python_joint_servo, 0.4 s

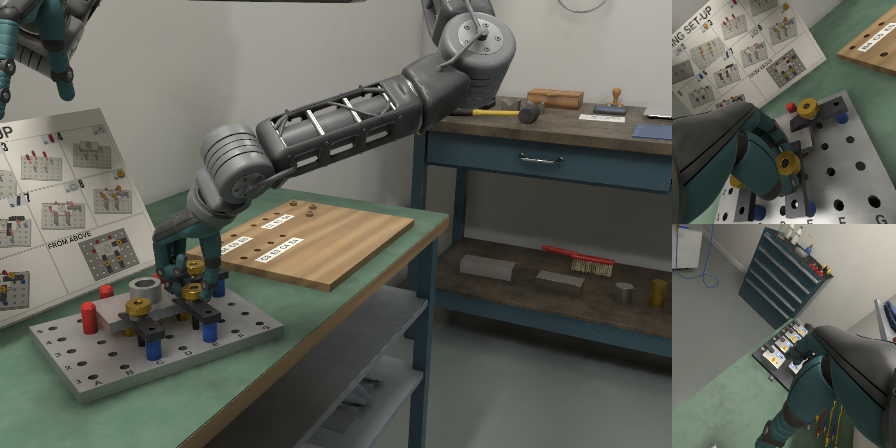R joints 47 7 -38 89 12 -93 37, 634 -47 370, 0 0 -100, 100 0 0, 96, tips 15 -12 123, 21 106 124, 4 106 125, -13 107 122. L joints 43 24 -75 79 85 -59 -71, 418 10 81, 0 1 -100, 36 93 1, 26, tips 15 -27 124, 23 -68 125, 6 -67 124, -10 -40 64. Torso joints 552. Base. Camera 1220 391 471, -92 -21 -32, -22 97 1
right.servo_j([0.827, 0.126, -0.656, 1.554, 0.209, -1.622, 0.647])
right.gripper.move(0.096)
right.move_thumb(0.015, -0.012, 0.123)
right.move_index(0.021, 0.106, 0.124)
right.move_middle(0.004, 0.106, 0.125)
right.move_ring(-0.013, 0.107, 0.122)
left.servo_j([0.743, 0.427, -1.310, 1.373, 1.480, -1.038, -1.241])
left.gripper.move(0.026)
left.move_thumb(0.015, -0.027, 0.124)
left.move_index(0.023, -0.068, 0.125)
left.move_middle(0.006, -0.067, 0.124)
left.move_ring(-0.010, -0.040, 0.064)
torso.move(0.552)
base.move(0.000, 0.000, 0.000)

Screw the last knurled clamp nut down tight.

right.servo_j([0.826, 0.126, -0.656, 1.555, 0.210, -1.623, 0.647])
left.servo_j([0.895, 0.134, -1.423, 0.979, 1.567, -1.528, -2.050])
left.gripper.move(0.010)
left.move_thumb(0.016, -0.041, 0.120)
left.move_index(0.022, -0.060, 0.123)
left.move_middle(0.006, -0.061, 0.122)
left.move_ring(-0.010, -0.040, 0.061)
